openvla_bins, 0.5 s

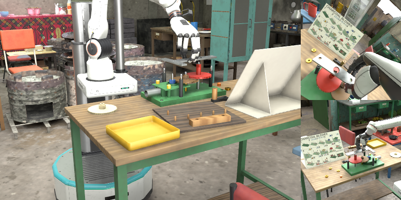R 180 -199 1592, 0 96 29, 50 25 -83, 34, tips 21 38 176, 33 93 178, 8 93 178, -14 58 82, -31 58 74. Base. Camera 440, -1 -96 -29

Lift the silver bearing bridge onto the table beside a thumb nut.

189 98 170 128 104 119 36 128 128 128 128 128 128 128 128 128 128 130 127 128 128 128 128 128 128
